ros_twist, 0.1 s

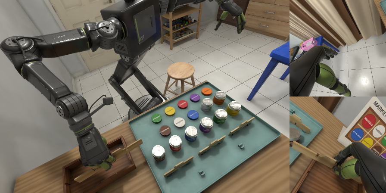R 355 -573 109, 4 0 -100, 91 -41 3, 0, tips 15 39 124, 24 54 126, 7 55 125, -10 41 59, -21 40 53. L 436 280 209, 0 0 -100, -100 0 0, 96, tips 15 12 123, 21 -106 124, 4 -106 125, -13 -107 122, -28 -104 102. Base. Camera 607 -566 570, -52 45 -73, 77 62 -17

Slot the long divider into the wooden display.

right_twist: {linear: {x: -0.154, y: -0.137, z: -0.003}, angular: {x: 0.00, y: 0.00, z: 0.00}}
right_gripper: {position: 0.000}
right_thumb: {thumb_x: 0.000, thumb_y: 0.000, thumb_z: 0.000}
right_index: {index_x: 0.000, index_y: 0.000, index_z: 0.000}
right_middle: {middle_x: 0.000, middle_y: 0.000, middle_z: 0.000}
right_ring: {ring_x: 0.000, ring_y: 0.000, ring_z: 0.000}
right_little: {little_x: 0.000, little_y: 0.000, little_z: 0.000}
left_twist: {linear: {x: 0.000, y: 0.000, z: 0.000}, angular: {x: 0.00, y: 0.00, z: 0.00}}
left_gripper: {position: 0.096}
left_thumb: {thumb_x: 0.000, thumb_y: 0.000, thumb_z: 0.000}
left_index: {index_x: 0.000, index_y: 0.000, index_z: 0.000}
left_middle: {middle_x: 0.000, middle_y: 0.000, middle_z: 0.000}
left_ring: {ring_x: 0.000, ring_y: 0.000, ring_z: 0.000}
left_little: {little_x: 0.000, little_y: 0.000, little_z: 0.000}
cmd_vel: {linear: {x: 0.000, y: 0.000}, angular: {z: 0.00}}
